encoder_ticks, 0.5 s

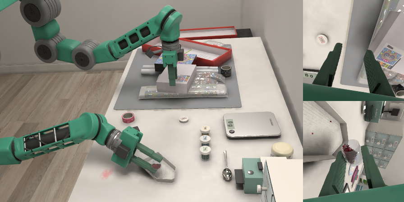R joints -9 -19 -9 132 126 53 -81, 483 -267 788, 87 -32 -37, 44 19 88, 30. L joints -12 0 68 50 106 164 114, 503 128 854, 0 0 -100, 6 100 0, 43. Torso joints 316. Camera 623 -1021 1474, -16 84 -52, 99 12 -10
1941,1827,1943,3553,3484,2656,1122,30,1911,2050,2819,2621,3255,3912,3349,43,316

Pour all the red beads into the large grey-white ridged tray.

1939,1827,1952,3547,3487,2659,933,0,1915,2037,2836,2615,3246,3919,3337,43,316
